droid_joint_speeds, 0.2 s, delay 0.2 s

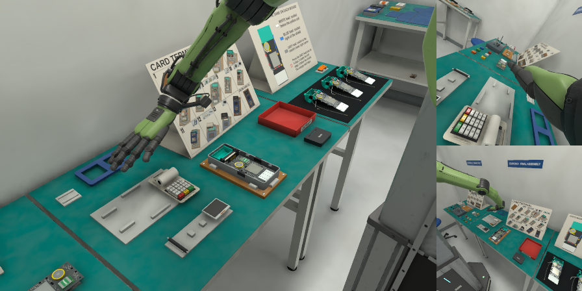R joints -47 57 49 51 54, 141 -583 922, 19 10 -98, 97 12 20, 28, tips 56 104 74, 26 140 101, 5 153 102, -18 144 97. Torso joints 913. Base. Camera 455 33 1443, -53 -63 -57, -76 65 0

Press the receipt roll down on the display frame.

[0.38, -0.16, -0.32, 0.51, 0.04, 0.70, 0.007, -0.001, -0.001, 0.000, 0.000, 0.000, 0.000, 0.000, 0.000, 0.000, 0.000, 0.000, 0.000, 0.000, 0.000, 0.00]
